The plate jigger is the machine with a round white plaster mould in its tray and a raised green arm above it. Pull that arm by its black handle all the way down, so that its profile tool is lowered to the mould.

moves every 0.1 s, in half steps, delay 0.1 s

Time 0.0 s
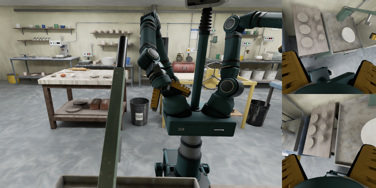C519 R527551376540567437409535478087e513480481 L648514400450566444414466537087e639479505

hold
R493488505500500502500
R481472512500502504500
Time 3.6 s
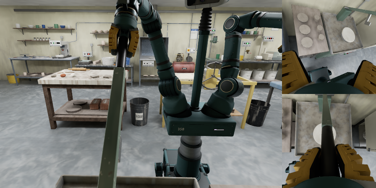C519 R486508371491587451402484490025e514479474 L648514400450566444414466537087e639479505

R503516506500500500500
R502530516
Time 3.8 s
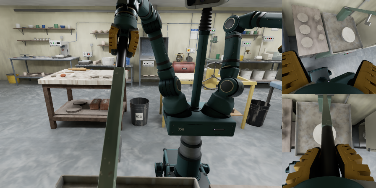C519 R486508371491587451402484490025e514479475 L648514400450566444414466537087e639479505

R504548530500502500500
R503564540
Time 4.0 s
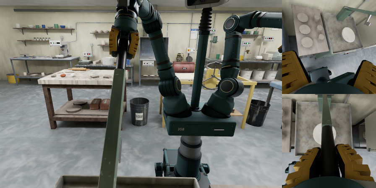C519 R486510373491586450402484490025e515479477 L648514400450566444414466537087e639479505

R503578546502504502500
R504590550502504502500
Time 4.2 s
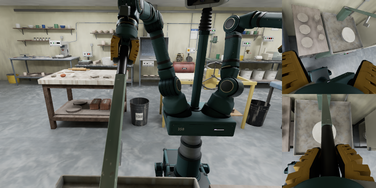C519 R486515377491586450402484491025e517478481 L648514400450566444414466537087e639479505

R504596550
R503598546502502500500
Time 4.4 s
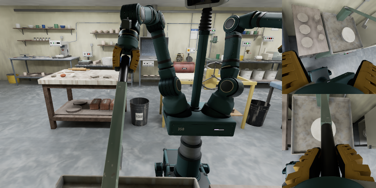C519 R486524383489586450402483493025e520478486 L648514401450566444414466537087e639479505

R503600542502504500500
R502600538502504500500
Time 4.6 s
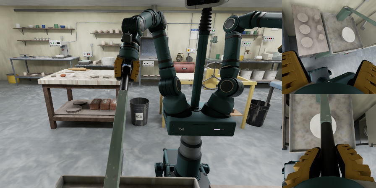C519 R486534388488585449402482494025e522478490 L648514401450566444414466537087e639479505

R504604534502504500500
R504604530502504500500
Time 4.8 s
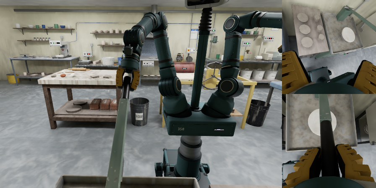C519 R486543393487585449402482495025e523478492 L649514401450566444414466537087e639479505

R503606526502504498500
R503606522502504498500
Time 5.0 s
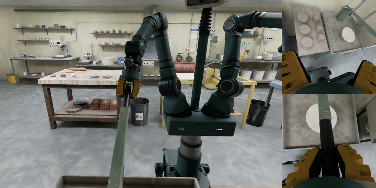C519 R487554397486585449402482497025e523478492 L648513401450566444414466537087e639479505

R502606516
R501604512502502498500
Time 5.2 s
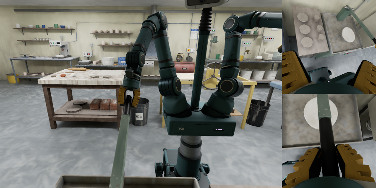C519 R487564400485585450402482498026e522478490 L648513401450566444414466537087e639479505

R503584506502502498500
R502560500502502498500
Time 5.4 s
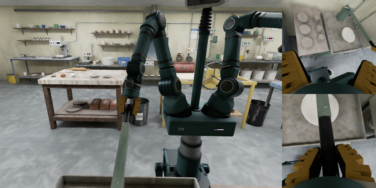C519 R487575403485585450402482499026e519478485 L648513401450566444414466537087e639479505

R502546496
R502546496
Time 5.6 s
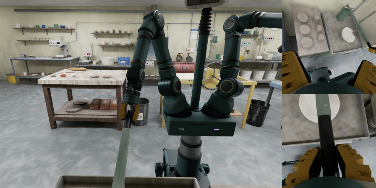C519 R487581404485585450401483500026e517478482 L648513401450566444414466537087e639479505

R502548496502502498500
R501544494
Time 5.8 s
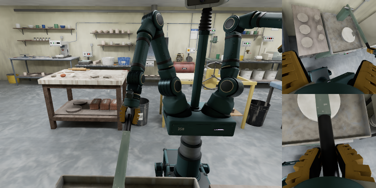C519 R487585404485585450401483501025e515479478 L648513401450566444414466537087e639479505

R501538492
R501536492
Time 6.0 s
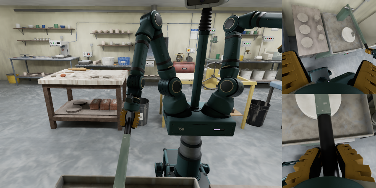C519 R487590405485586451401484501025e513480474 L648513401450566444414466537087e639479505

R501534492500500500500
R501534492
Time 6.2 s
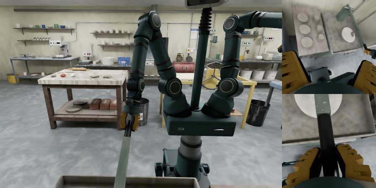C519 R487593405485586450401484502025e510481472 L648513401450566444414466537087e639479505

R501540492500500500500e444526488
R501542492500500498500
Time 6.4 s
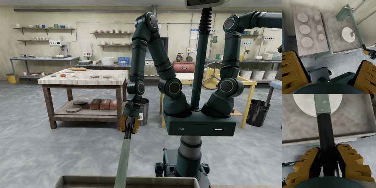C519 R487597405485585450401484502025e506482471 L648513401450566444414466537087e639479505

R501536490
R501524490
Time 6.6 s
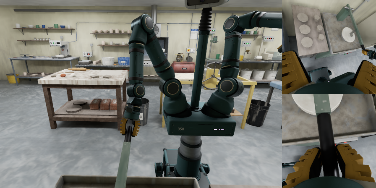C519 R487601405485585450401484503025e501485470 L648513401450566444414466537087e639479505

R501514492502500500500
R501512492
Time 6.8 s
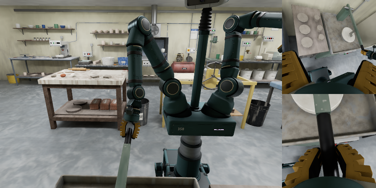C519 R487602405485585450401484503026e498487469 L648513401450566444414466537087e639479505

hold
hold
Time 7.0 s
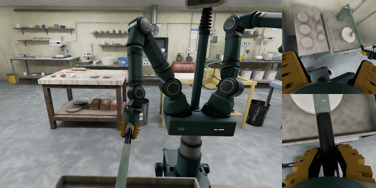C519 R487603405484585450401484503027e498487469 L649514401450566444414466537087e639479505

R501496492
R501480492
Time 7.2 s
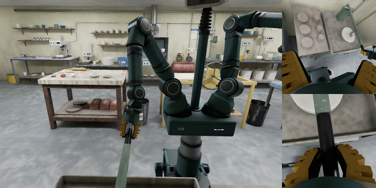C519 R487603405484585450401484503027e498487469 L648514401450566444414466537087e639479505

R501468490500498500500
R501464488
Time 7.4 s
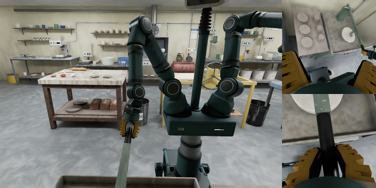C519 R487601405485586451401484503026e501485470 L648513401450566444414466537087e639479505

R503464488
R503464488500496500500
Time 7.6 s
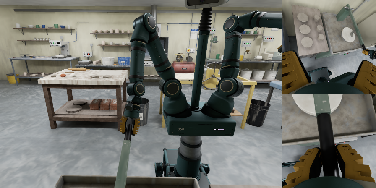C519 R487597405485586451401484503025e506482471 L648513401450566444414466537087e639479505

R503466488
R501470488498496500500
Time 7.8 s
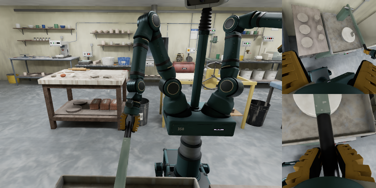C519 R487593405485586452401484502025e511480472 L648513401450566444414466537087e639479505

R501474488
R501478488e504498520
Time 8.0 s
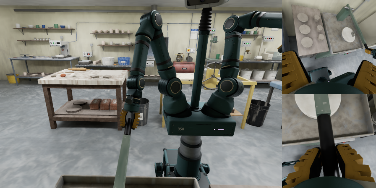C519 R487589405485586451401484502025e513479475 L648513401450566444414466537087e639479505

R501478488e502500520
R501476488e504500520
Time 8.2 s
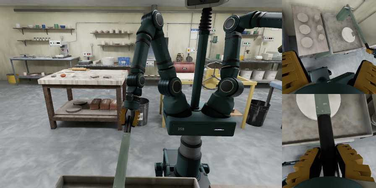C519 R487586404485586451401484502025e515479477 L648514401450566444414466537087e639479505

R503476488500498500500
R502458484500496502500
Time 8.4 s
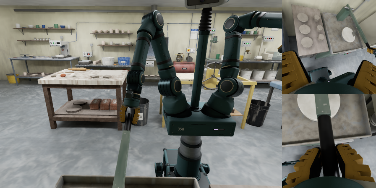C519 R487583404485586451401484501025e516478480 L648514401450566444414466537087e639479505

R501430478
R501408472500494502500
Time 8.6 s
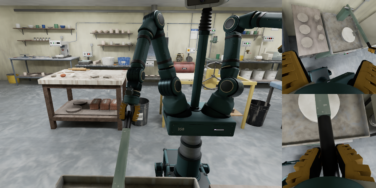C519 R487579403485586451401483501025e518478483 L648514400450566444414466537087e639479505

R500404468
R500406464500494500500
